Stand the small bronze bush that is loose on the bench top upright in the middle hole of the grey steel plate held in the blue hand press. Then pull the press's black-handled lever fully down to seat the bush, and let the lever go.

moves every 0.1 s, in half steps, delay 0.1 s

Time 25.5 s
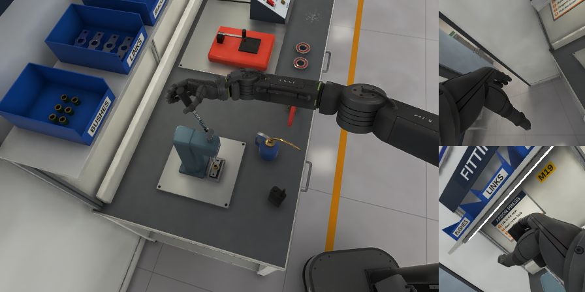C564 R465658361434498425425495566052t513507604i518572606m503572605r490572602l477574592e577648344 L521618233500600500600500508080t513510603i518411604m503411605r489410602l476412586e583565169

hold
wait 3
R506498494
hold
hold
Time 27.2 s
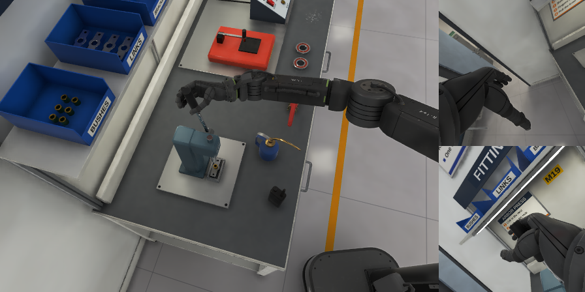C564 R473658358440499420421485560033t513518605i518566606m504560606r490560602l477562592e586650350 L521618234500600500600500508080t513510603i518411604m503411605r489410602l476412586e583565169

R602508463533474529500t501511497i499489499m500500499
R601518461536474529500t501512498
R598526461536474529500t501512498i500487499m500494499r500497500l500498500
R597536462537474528500t500508498i500488498m500493499r500494500l500495500
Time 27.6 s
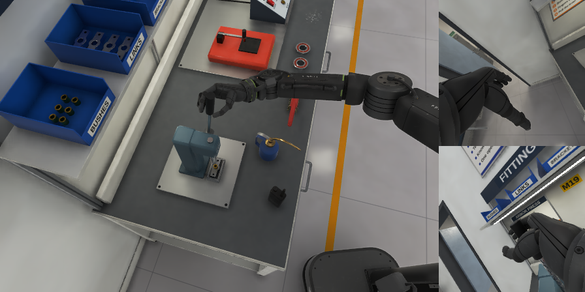C564 R489659353451505413418464545025t514526602i517564605m503562605r490562602l477563592e597651355 L521618234500600500600500508080t513510603i518411604m503411605r489410602l476412586e583565168

R594544466539476527500t500506498i500489498m500493499r500494500l500494500
R594552468541478526500t500505499i500491499m500495500r500494500l500494500
R590560471541482526500m500497500l501499500
R585568474541484523500i500495500m500497500r500496500l501498500
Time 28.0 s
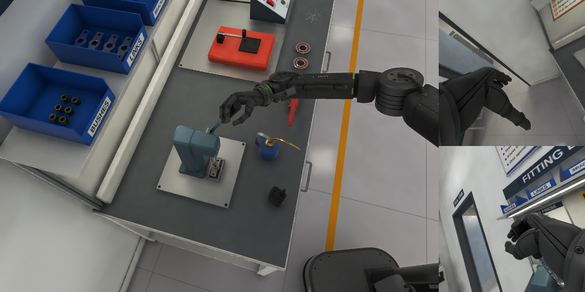C564 R503666348460517410420445525007t514535600i517554603m504555604r490555602l476558592e604651358 L521618233500600500600500508080t513510603i518411604m503411605r489410602l476412586e583565168

R580576477541486523500t498486504i500505502m500503501r500503500l501501500
R574580479542486521500i501507502
R565580482538490518500i501507502
R552574485534492516500t500495501i501504501l500495500
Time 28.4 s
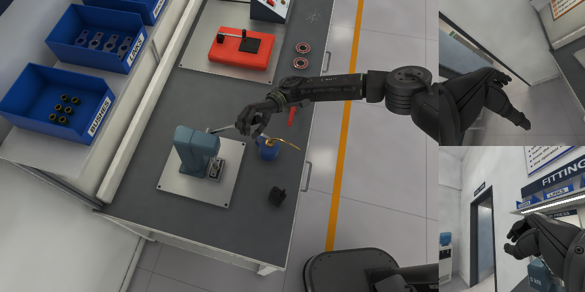C564 R515677345464533413427431504016t513527603i517556605m503555605r490555602l477563592e610652359 L521618233500600500600500508080t513510603i518411604m503411605r489410602l476412586e583565169

R543570489529494512500i500501500
R537568491527496509500i499498499l499493500
R531562492524498508500l499492500
R525554494519500507500l499490500
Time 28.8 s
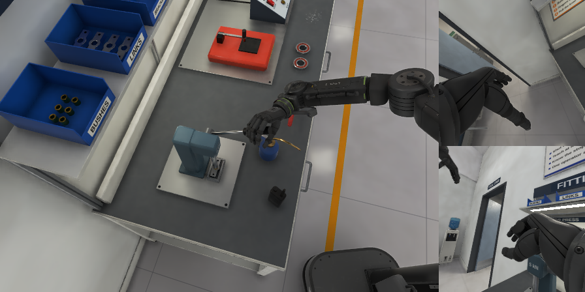C564 R522688343464545418434426488023t513522604i518558606m503556605r490557602l477566591e612654358 L521618233500600500600500508080t513510603i518411604m503411605r489410602l476412586e583565169

R517540496512500504500i500499500l499489500
Rl499488500
Rl499488500
Rl499487500
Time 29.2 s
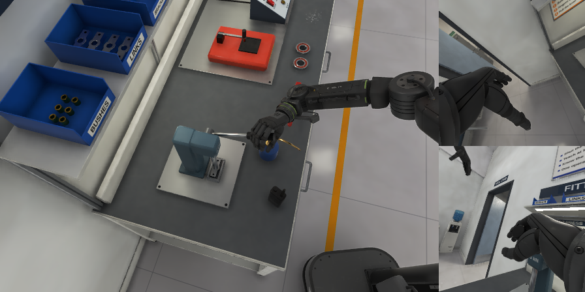C564 R524694343462551423437424481022t513522604i517557605m503556605r490557602l477565591e613656358 L521618233500600500600500508080t513510603i518411604m503411605r489410602l476412586e583565169

Rl500486500
hold
R504506500496502493500t500496500i500504500m500504500r500504500
R496486500486502490500t500491500i500509500m500509500r500509500l500491501
R487462501477504486500t500486500i500514500m500514500r500513500l498498502
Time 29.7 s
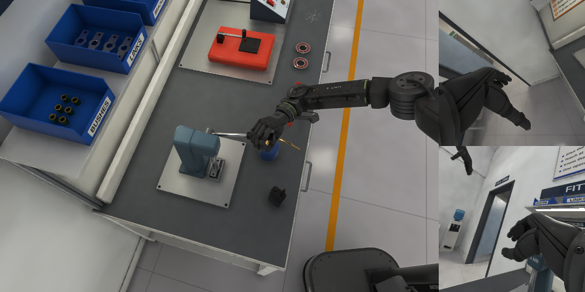C564 R524694343462551423437424480026t513520604i517558605m503558605r490559602l477564591e613656358 L521618233500600500600500508080t513510603i518411604m503411605r489410602l476412586e583565169

R473434506465504482500t500483500i500517500m500516500r500517500l500506501
R460416509457506478500t500482500i500517500m500518500r500517500l498510499
R449410509452508476500t500486500i500513500m500513500r500514499l499507499
R438408511451512475500l499505498
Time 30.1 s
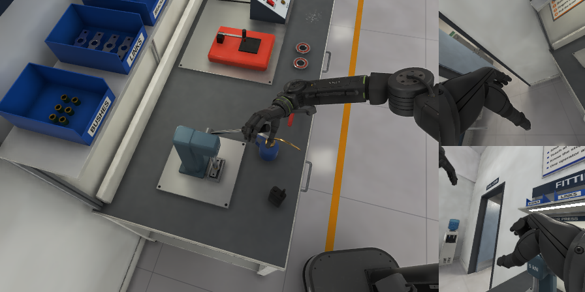C564 R519683344465540416431428494065t512501605i517579606m503578605r489578603l476577591e611653359 L521618234500600500600500508080t513510603i518411604m503411605r489410602l476412586e583565169

R430414514451514475500l501502499
R427420516452516474500r500501500l502501498
R422428519453518475500l501503499
R417436522455522474500l500503499
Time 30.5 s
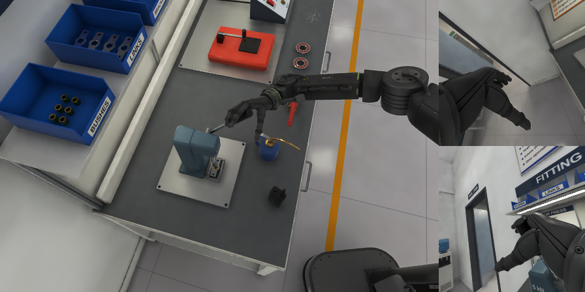C564 R508670346464523410422439516076t512495604i517585605m503583605r489584602l477580589e607651358 L521618233500600500600500508080t513510603i518411604m503411605r489410602l476412586e583565169

R413444523458524475500
R408452523459526474500i500497501
R405462523461526473500
R404468524463528472500
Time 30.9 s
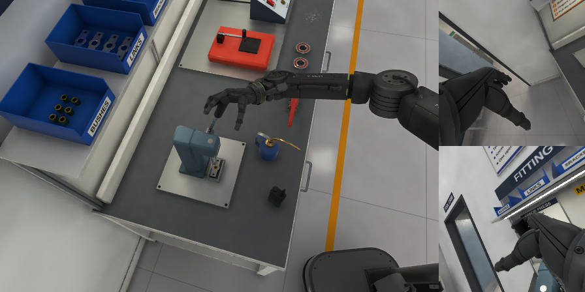C564 R493661351456508411418457537076t512495604i517585605m503583605r489584602l477583588e600651356 L521618234500600500600500508080t513510603i518411604m503411605r489410602l476412586e583565169

R404478524464530471500
R406486527466532469500i501497500
R414494541469534470500i501497500
R434500559472536471500i501497500
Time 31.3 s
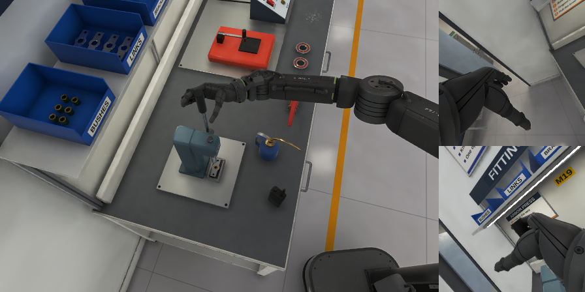C564 R477658356444500417419480555076t512495604i518583605m503583605r489584602l477583588e590651352 L521618233500600500600500508080t513510603i518411604m503411605r489410602l476412586e583565169

R481502578479542478500
R533502588486546485500i500497501
R581502574491548494500i500499501
R606500551496544498500i500502500
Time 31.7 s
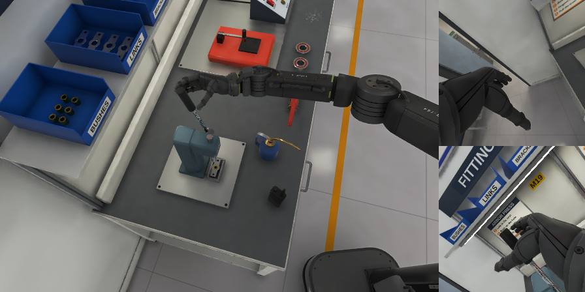C564 R474659368427498432432496573074t512495604i518581605m503583605r489584602l477583588e588649352 L521618233500600500600500508080t513510603i518411604m503411605r489410602l476412586e583565169

R611498524497538499500
R604496507500532500500
R580496503500524500500
R552496503
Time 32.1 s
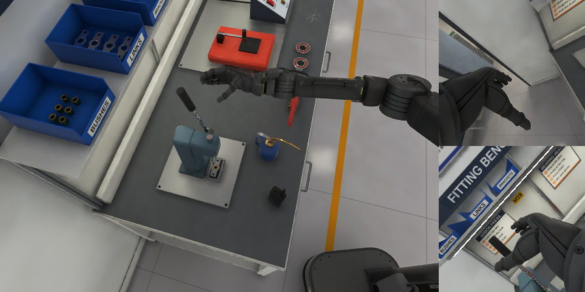C564 R489659373415498448448498585075t512495604i518583605m503583605r489584602l477583588e609656357 L521618234500600500600500508080t513510603i518411604m503411605r489410602l476412586e583565169

hold
hold
hold
hold
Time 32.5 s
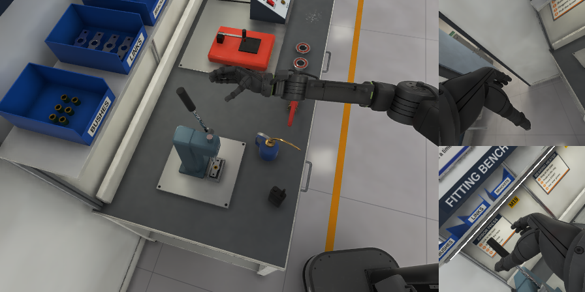C564 R494659374412498452452498588075t512495604i518583605m503583605r489584602l477583588e615660355 L521618233500600500600500508080t513510603i518411604m503411605r489410602l476412586e583565169

hold
hold
hold
hold
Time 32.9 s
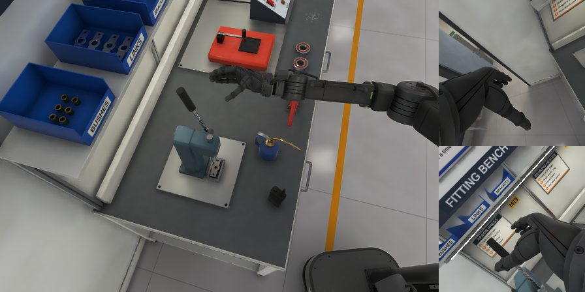C564 R494659374412497452452497588075t512495604i518583605m503583605r489584602l477583588e615661355 L521618233500600500600500508080t513510603i518411604m503411605r489410602l476412586e583565169

R503498498
hold
hold
hold
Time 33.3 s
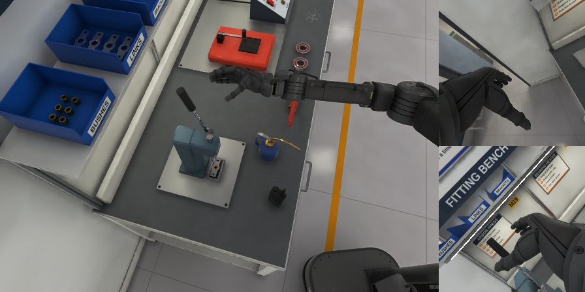C564 R494659374412497452452498588075t512495604i518583605m503583605r489584602l477583588e615661355 L521618233500600500600500508080t513510603i518411604m503411605r489410602l476412586e583565169

done
